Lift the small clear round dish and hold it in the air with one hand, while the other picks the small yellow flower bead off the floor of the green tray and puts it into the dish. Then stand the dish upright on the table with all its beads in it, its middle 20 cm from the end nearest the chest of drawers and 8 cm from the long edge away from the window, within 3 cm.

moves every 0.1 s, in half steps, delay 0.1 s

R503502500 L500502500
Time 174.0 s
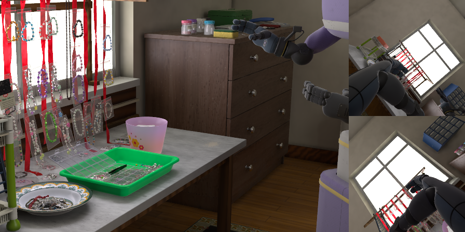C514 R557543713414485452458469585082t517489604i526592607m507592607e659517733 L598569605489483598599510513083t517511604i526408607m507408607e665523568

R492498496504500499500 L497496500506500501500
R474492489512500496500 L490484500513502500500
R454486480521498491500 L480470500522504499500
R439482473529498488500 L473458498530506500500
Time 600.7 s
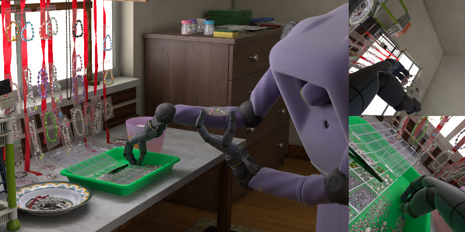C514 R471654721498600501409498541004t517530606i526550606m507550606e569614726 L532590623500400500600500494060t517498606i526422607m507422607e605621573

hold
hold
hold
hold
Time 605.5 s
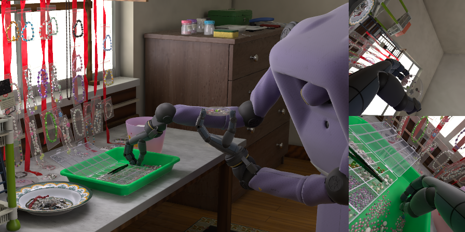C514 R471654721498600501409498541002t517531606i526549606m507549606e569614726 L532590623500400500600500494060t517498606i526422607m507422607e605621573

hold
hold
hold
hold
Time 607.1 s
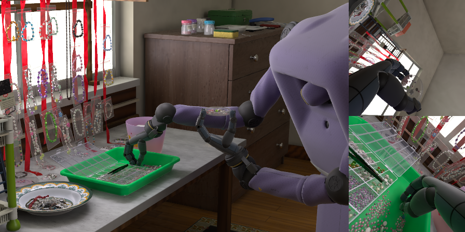C514 R471654721498600501409498541002t517531606i526549606m507549606e569614726 L532590623500400500600500494060t517498606i526422607m507422607e605621573

hold
hold
hold
hold
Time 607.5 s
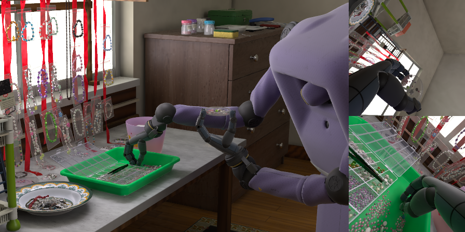C514 R471654721498600501409498541002t517531606i526549606m507549606e569614726 L532590623500400500600500494060t517498606i526422607m507422607e605621573

hold
hold
hold
hold
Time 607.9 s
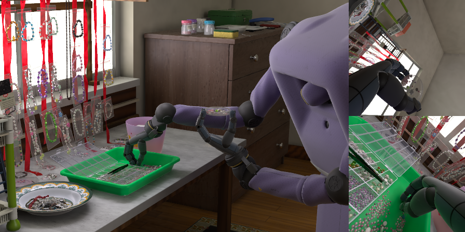C514 R471654721498600501409498541002t517531606i526549606m507549606e569614726 L532590623500400500600500494060t517498606i526422607m507422607e605621573

hold
hold
hold
hold
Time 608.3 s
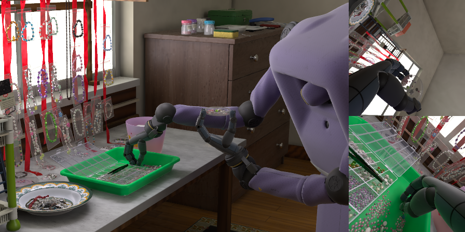C514 R471654721498600501409498541002t517531606i526549606m507549606e569614726 L532590623500400500600500494060t517498606i526422607m507422607e605621573

hold
hold
hold
hold
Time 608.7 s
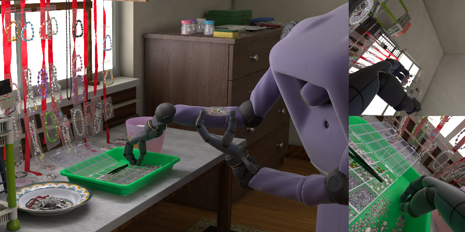C514 R471654721498600501409498541002t517531606i526549606m507549606e569614726 L532590623500400500600500494060t517498606i526422607m507422607e605621573

hold
hold
hold
hold
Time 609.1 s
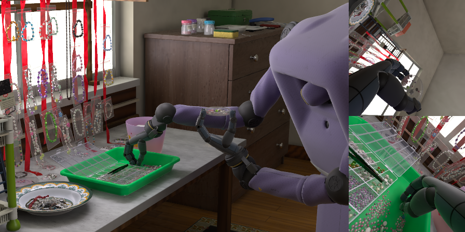C514 R471654721498600501409498541002t517531606i526549606m507549606e569614726 L532590623500400500600500494060t517498606i526422607m507422607e605621573

hold
hold
hold
hold
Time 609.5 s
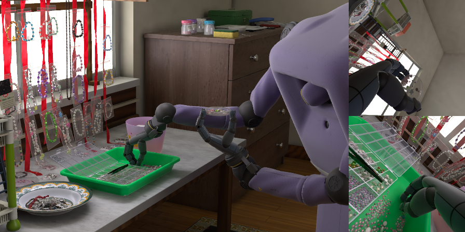C514 R471654721498600501409498541002t517531606i526549606m507549606e569614726 L532590623500400500600500494060t517498606i526422607m507422607e605621573

hold
hold
hold
hold
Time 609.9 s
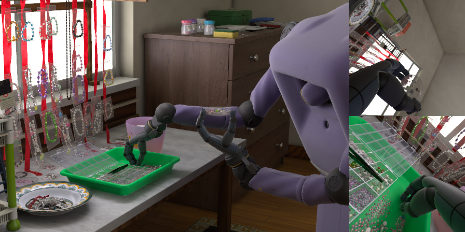C514 R471654721498600501409498541002t517531606i526549606m507549606e569614726 L532590623500400500600500494060t517498606i526422607m507422607e605621573

hold
hold
hold
hold
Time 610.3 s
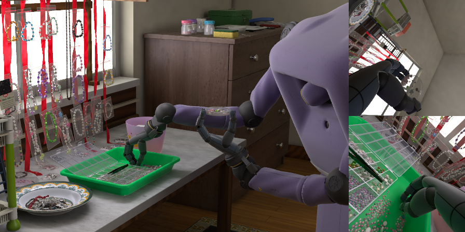C514 R471654721498600501409498541002t517531606i526549606m507549606e569614726 L532590623500400500600500494060t517498606i526422607m507422607e605621573

hold
hold
hold
hold
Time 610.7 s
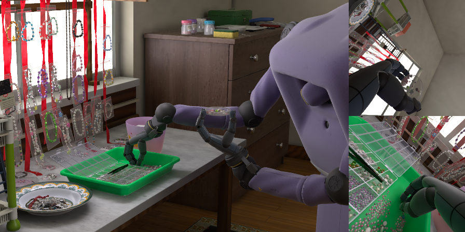C514 R471654721498600501409498541002t517531606i526549606m507549606e569614726 L532590623500400500600500494060t517498606i526422607m507422607e605621573

hold
hold
hold
hold
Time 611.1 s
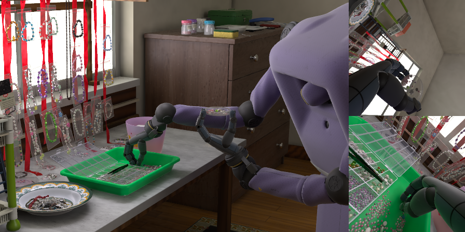C514 R471654721498600501409498541002t517531606i526549606m507549606e569614726 L532590623500400500600500494060t517498606i526422607m507422607e605621573

hold
hold
hold
hold
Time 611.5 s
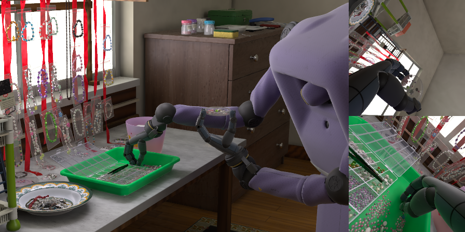C514 R471654721498600501409498541002t517531606i526549606m507549606e569614726 L532590623500400500600500494060t517498606i526422607m507422607e605621573

hold
hold
hold
hold
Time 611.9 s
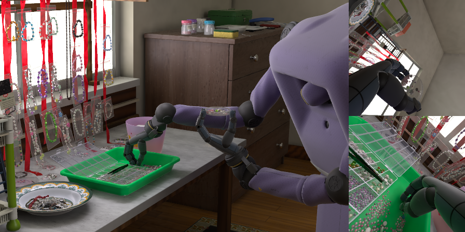C514 R471654721498600501409498541002t517531606i526549606m507549606e569614726 L532590623500400500600500494060t517498606i526422607m507422607e605621573

Rt500498500i500502500m500502500
hold
Rt500501500i500499500m500499500
Rt500501500i500499500m500499500
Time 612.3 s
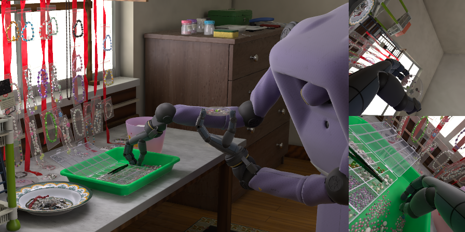C514 R471654721498600501409498541005t517530606i526551606m507551606e569614726 L532590623500400500600500494060t517498606i526422607m507422607e605621573

hold
hold
hold
hold
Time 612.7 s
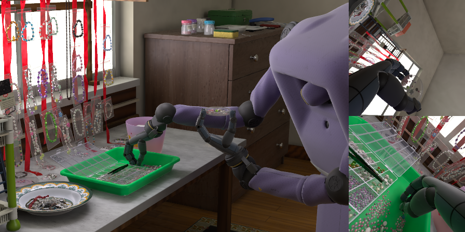C514 R471654721498600501409498541003t517531606i526549606m507549606e569614726 L532590623500400500600500494060t517498606i526422607m507422607e605621573

hold
hold
hold
hold
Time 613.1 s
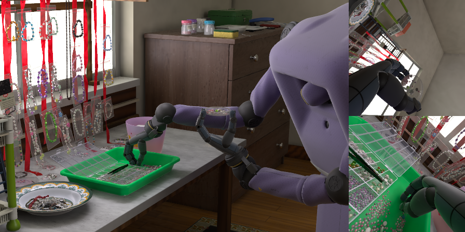C514 R471654721498600501409498541003t517531606i526549606m507549606e569614726 L532590623500400500600500494060t517498606i526422607m507422607e605621573

hold
hold
hold
hold
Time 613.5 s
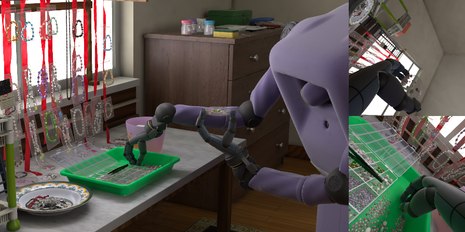C514 R471654721498600501409498541003t517531606i526549606m507549606e569614726 L532590623500400500600500494060t517498606i526422607m507422607e605621573

hold
hold
hold
hold
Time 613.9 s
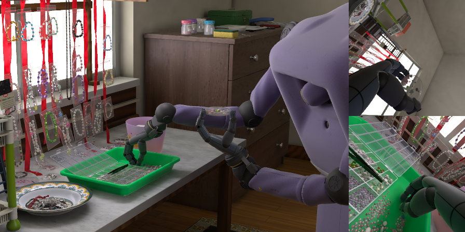C514 R471654721498600501409498541003t517531606i526549606m507549606e569614726 L532590623500400500600500494060t517498606i526422607m507422607e605621573

hold
hold
hold
hold
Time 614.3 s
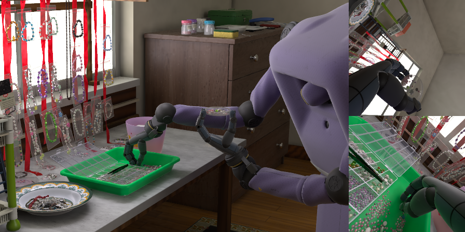C514 R471654721498600501409498541003t517531606i526549606m507549606e569614726 L532590623500400500600500494060t517498606i526422607m507422607e605621573

hold
hold
hold
hold
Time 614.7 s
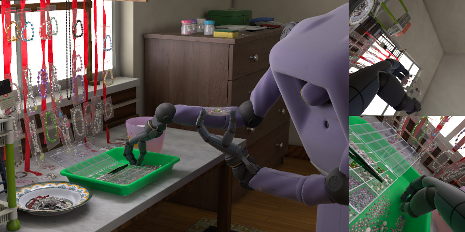C514 R471654721498600501409498541003t517531606i526549606m507549606e569614726 L532590623500400500600500494060t517498606i526422607m507422607e605621573

hold
hold
hold
hold
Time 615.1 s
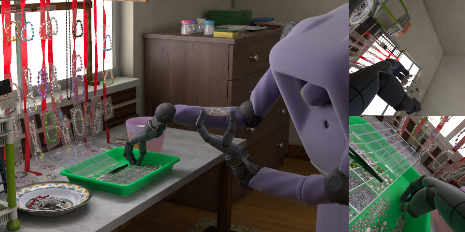C514 R471654721498600501409498541003t517531606i526549606m507549606e569614726 L532590623500400500600500494060t517498606i526422607m507422607e605621573

hold
hold
hold
hold
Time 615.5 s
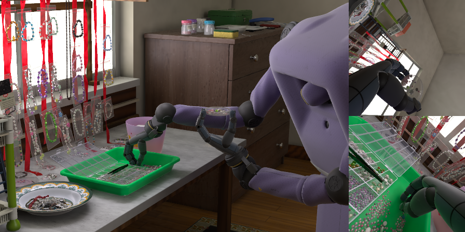C514 R471654721498600501409498541003t517531606i526549606m507549606e569614726 L532590623500400500600500494060t517498606i526422607m507422607e605621573

hold
hold
hold
hold
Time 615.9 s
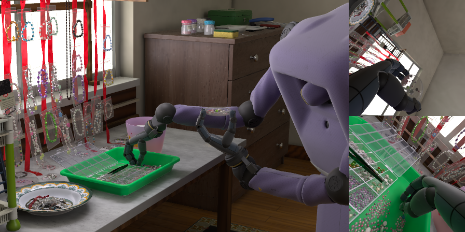C514 R471654721498600501409498541003t517531606i526549606m507549606e569614726 L532590623500400500600500494060t517498606i526422607m507422607e605621573

hold
hold
hold
hold
